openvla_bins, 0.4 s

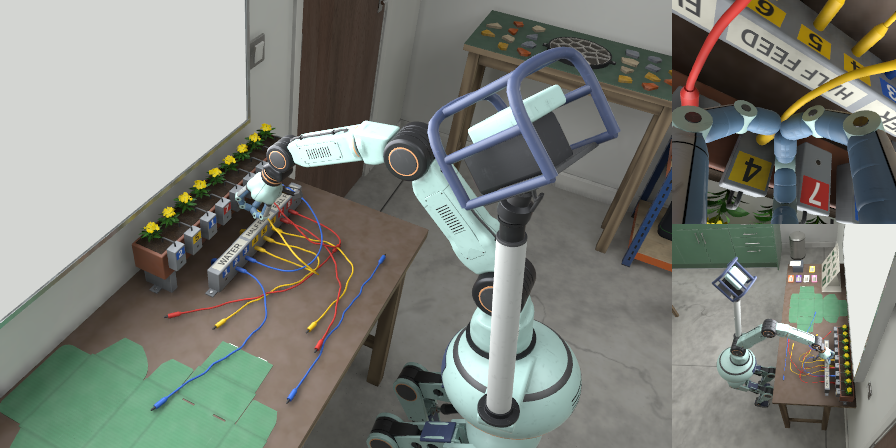R -232 -38 1719, -44 54 72, -45 56 -70, 1, tips 0 -12 132, 3 4 132, -7 5 131. Base. Camera 1228, 8 -75 -65

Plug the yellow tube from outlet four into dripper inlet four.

137 126 119 128 128 127 52 128 121 129 137 133 132 121 132 131 128 128 128
